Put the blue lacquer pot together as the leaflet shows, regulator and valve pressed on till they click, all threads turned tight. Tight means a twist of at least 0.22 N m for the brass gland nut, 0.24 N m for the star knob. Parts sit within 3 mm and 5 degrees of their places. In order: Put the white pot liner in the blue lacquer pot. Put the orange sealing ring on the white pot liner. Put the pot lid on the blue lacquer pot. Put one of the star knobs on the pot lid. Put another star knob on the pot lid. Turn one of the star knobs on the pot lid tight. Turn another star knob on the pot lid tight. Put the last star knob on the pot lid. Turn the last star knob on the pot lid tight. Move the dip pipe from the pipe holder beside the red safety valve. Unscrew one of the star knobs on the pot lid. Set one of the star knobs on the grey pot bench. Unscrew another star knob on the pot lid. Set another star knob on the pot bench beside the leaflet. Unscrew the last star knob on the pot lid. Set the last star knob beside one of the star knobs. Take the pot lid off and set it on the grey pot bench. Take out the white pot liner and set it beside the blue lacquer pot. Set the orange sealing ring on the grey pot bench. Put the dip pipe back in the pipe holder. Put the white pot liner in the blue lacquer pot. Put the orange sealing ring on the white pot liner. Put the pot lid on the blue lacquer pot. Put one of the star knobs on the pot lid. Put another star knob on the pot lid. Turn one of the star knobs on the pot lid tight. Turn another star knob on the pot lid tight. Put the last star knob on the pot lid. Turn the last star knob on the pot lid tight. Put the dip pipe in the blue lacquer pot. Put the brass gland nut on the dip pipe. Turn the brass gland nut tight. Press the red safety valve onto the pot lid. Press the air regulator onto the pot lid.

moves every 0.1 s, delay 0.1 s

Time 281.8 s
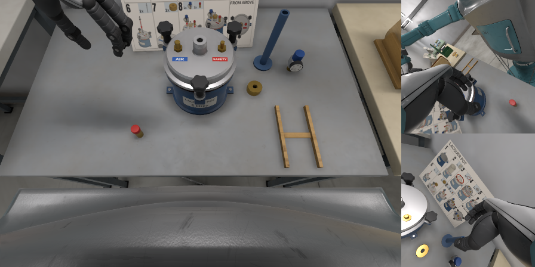C569 R544558360503598481475519595047t515514625i521575625m505575625e599511294 L457555311500600500402500517043t516482624i522424625m504424625e377520278 E500569

R526528514498510498500t500503500i500499500
R515525508499506499500t500508499i500495499m500498499
R507523504500503499500t500502500i500499500m499500500
R503521502500501499500i500502500m500501500
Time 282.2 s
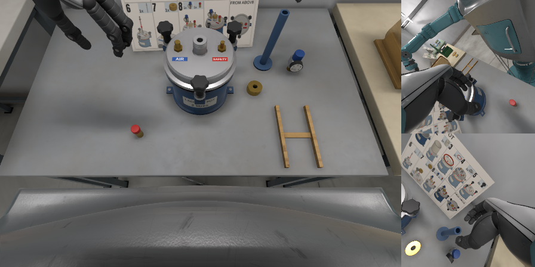C569 R550567363503598480482521596039t516519624i521573625m504575625e601516295 L457555311500600500402500517043t516482624i522424625m504424625e377520278 E500569

R501518501e500504501
R500511500m500501500
hold
hold
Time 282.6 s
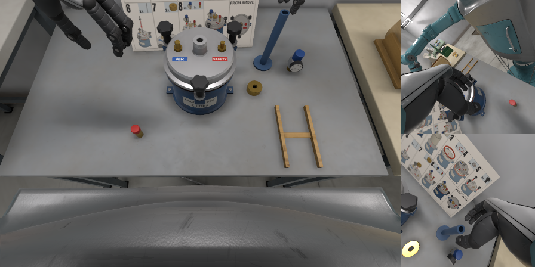C569 R550572364504598480483521596043t515518625i521576625m504576625e601517295 L457555311500600500402500517043t516482624i522424625m504424625e377520278 E500569

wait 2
R500505500t500504500i500497500m500497500
R500510500t500505500i500495500m500495500
R501515500t500505500
R501515500i500499500m500499500
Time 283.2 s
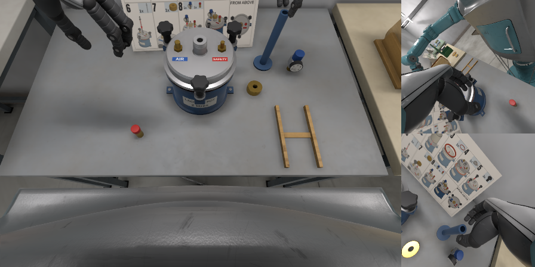C569 R550575364504598480483521596035t515522625i521572625m504572625e601519295 L457555311500600500402500517043t516482624i522424625m504424625e377520278 E500569

R500515500t500507498i500496499m500498499
R500513500t500502500i500499500m500499500
R500508500t500506499i500496500m500497500
Rt500497501i500501501m500499501
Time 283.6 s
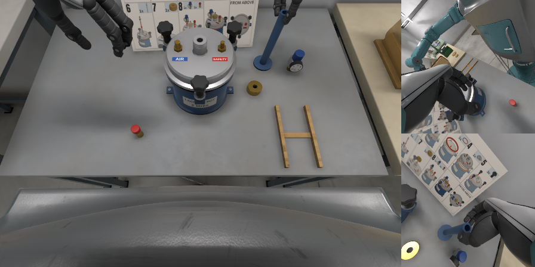C569 R550581364504598479483521596029t516526624i521570625m504571625e601522295 L457555311500600500402500517043t516482624i522424625m504424625e377520278 E500569

R500500500
hold
hold
Rt500505500i500494500m500494500
hold
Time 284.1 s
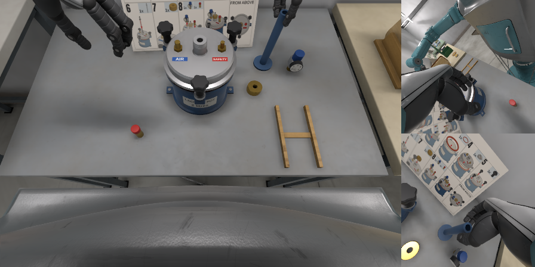C569 R550581364504598480483521596031t515524625i521570626m504570626e601522295 L457555311500600500402500517043t516482624i522424625m504424625e377520278 E500569

Rt500505500i500494500m500494500
Rt500505500i500494500m500494500
Rt499500500i500494500m500494500
Ri500499500m500494500
